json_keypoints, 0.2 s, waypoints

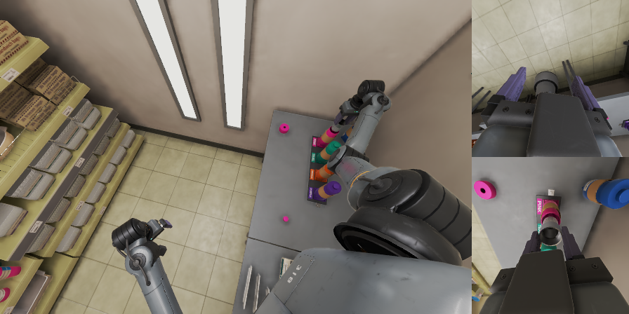R 190 -796 1054, 0 0 -100, -71 -70 0, 45. L 432 167 1010, 0 0 -100, 0 -100 0, 94. Base. Head -46 65. Camera 202 -43 1777, 29 -30 -91, -72 -70 0
{"right": {"points": [189.7, -796.0, 1173.5, 212.8, -773.6, 1053.5, 166.7, -818.8, 1053.6]}, "left": {"points": [432.1, 167.2, 1129.5, 432.1, 110.2, 1009.5, 432.1, 224.2, 1009.5]}, "base": [0.0, 0.0, 0.000], "head": [-0.800, 1.138]}

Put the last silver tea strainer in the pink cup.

{"right": {"points": [190.0, -796.8, 1174.5, 211.9, -775.1, 1054.5, 168.1, -818.0, 1054.4]}, "left": {"points": [432.2, 166.8, 1129.5, 432.2, 109.8, 1009.5, 432.2, 223.8, 1009.5]}, "base": [0.1, 0.0, 0.000], "head": [-0.798, 1.137]}
